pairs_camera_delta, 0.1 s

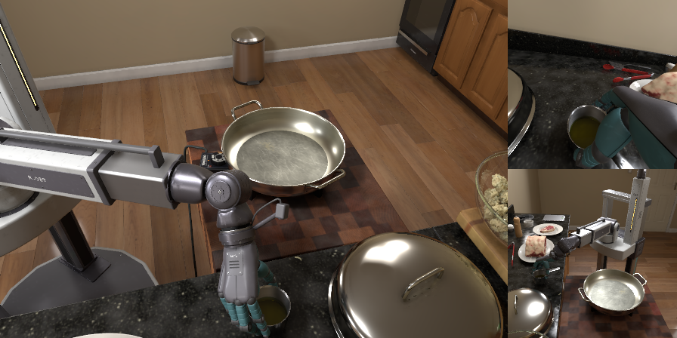R 25 254 729, 43 73 53, -27 66 -70, 73, tips 14 2 123, 21 91 122, 4 89 123, -12 84 120, -28 84 106. Camera 737, 0 -73 -69

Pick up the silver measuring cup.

position x=+0 y=-29 z=-23 rotation rx=-0.1 ry=-0.1 rz=+0.1 grip=-15 thumb thumb_x=+2 thumb_y=+25 thumb_z=-2 index index_x=-1 index_y=-19 index_z=+1 middle middle_x=+0 middle_y=-1 middle_z=+0 ring ring_x=+0 ring_y=+0 ring_z=+0 little little_x=+0 little_y=+0 little_z=+0
